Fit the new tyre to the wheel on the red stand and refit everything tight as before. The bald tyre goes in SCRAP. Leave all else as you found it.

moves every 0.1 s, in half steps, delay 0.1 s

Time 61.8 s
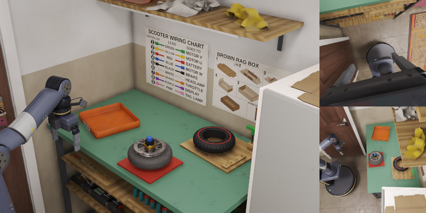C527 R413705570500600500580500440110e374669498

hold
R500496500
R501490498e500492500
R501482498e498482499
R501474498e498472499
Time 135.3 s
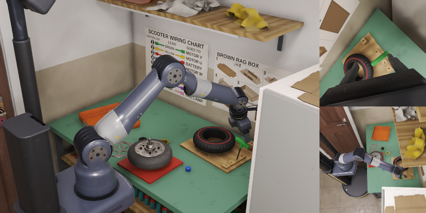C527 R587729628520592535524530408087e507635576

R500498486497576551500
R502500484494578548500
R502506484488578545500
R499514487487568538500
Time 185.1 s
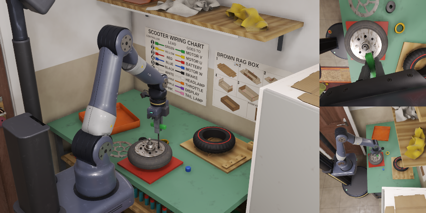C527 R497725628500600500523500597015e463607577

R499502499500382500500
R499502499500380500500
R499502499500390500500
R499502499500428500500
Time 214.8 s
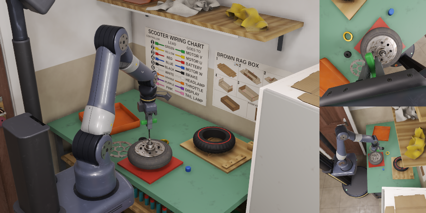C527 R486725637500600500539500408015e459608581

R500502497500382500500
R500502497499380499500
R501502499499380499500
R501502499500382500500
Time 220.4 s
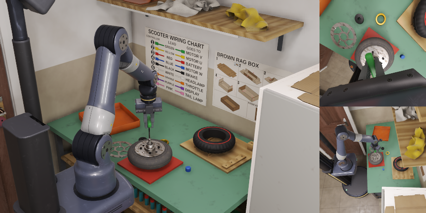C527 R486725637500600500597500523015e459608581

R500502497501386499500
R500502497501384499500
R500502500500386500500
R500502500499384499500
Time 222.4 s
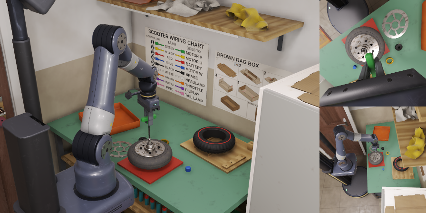C527 R486721637500600500455500589015e458606578

R493498490500612500500
R493498490500612500500
R493496493500614500500
R493496493500614500500
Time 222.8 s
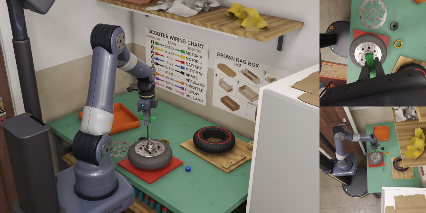C527 R485720635500600500537500593015e457605577

R493498490501612501500
R493498490501610501500
R494498491500612503500
R494498491499612501500
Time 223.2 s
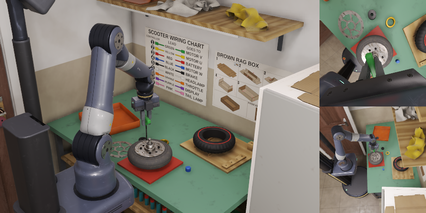C527 R483720634500600500594500534015e456605575

R494498491500612500500
R494498491500610500500
R493498490501612501500
R493498490501612501500
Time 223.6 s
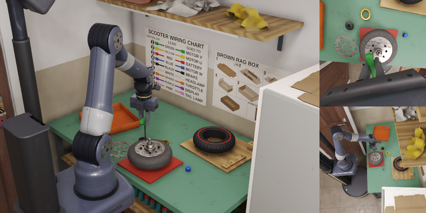C527 R482719632500600500588500452015e455604574

R494498491500612500500
R494498491500614500500
R494498491500612500500
R493498490500614500500
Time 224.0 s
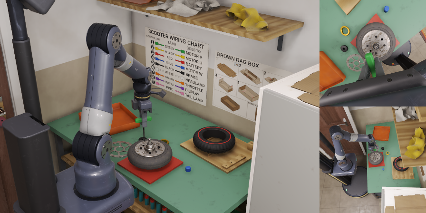C527 R481719631500600500522500403015e454604573

R493498490500612500500
R494498491501614501500
R494498491501612501500
R494498491500612500500
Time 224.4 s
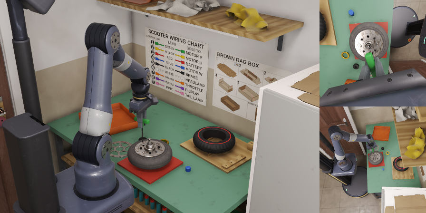C527 R479719629500600500441500419015e453603571

R494498491500614500500
R494498491500614500500
R494498491500606500500
R494500494500566500500
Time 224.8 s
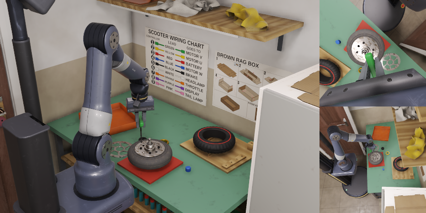C527 R478719627500600500401500490015e452603570

R497500497500524500500
R501498499500504500500
R501498499
R501500499
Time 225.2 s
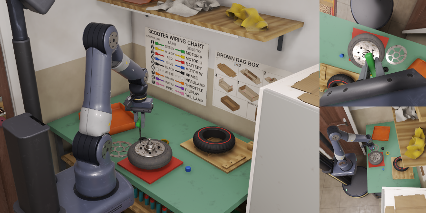C527 R477719627500600500402500520015e452602569

R500512500500502500500
R500522500500504500500
R500526497
R500524497
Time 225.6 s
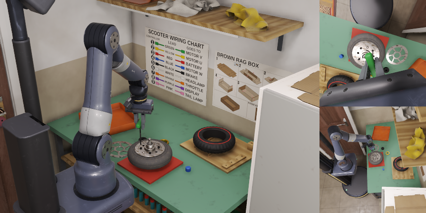C527 R477721627500600500402500521015e453603571

R501520499
R500514500
hold
R500502497
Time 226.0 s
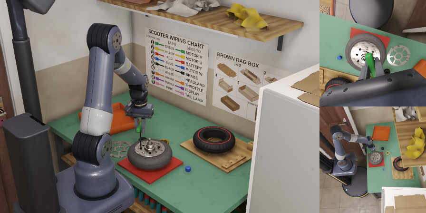C527 R477726627500600500402500521015e454604574

hold
hold
R501502499500454500500
R500502497500408500500
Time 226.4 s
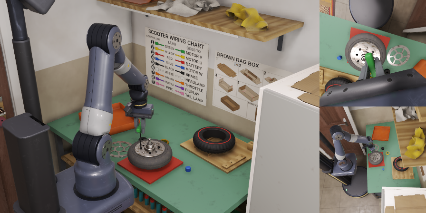C527 R477726627500600500402500521015e454604574

R499502499500390500500
R499502499501388499500
R500502497500388500500
R500502497500388500500
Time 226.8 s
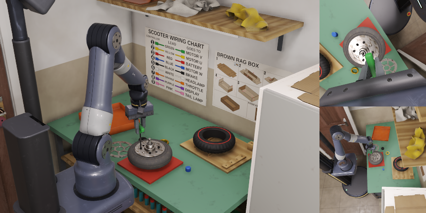C527 R477726627500600500414500449015e454604574

R500502497500388500500
R500502497499388499500
R500502497499390499500
R500502497499386499500
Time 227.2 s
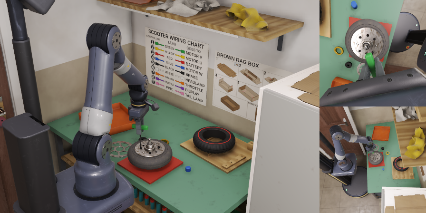C527 R477726627500600500479500402015e454604574

R500502497500388500500
R500502497500388500500
R500502497500386500500
R500502497499388499500
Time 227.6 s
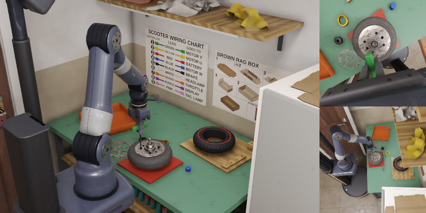C527 R477726627500600501559500419015e454604574

R501502499499386499500
R501502499499388499500
R503502497500388500500
R503502497500388500500
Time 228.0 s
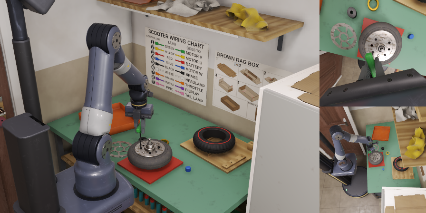C527 R477726627500600500599500489015e454604574

R501502499499388499500
R501502499500386497500
R501502499500388497500
R501502499500388500500
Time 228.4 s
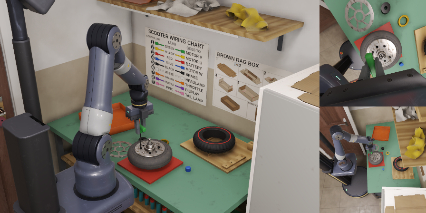C527 R477726627500600500575500566015e454604574

R501502499499390499500
R501502499500388497500
R501502499501386499500
R501502499500386500500
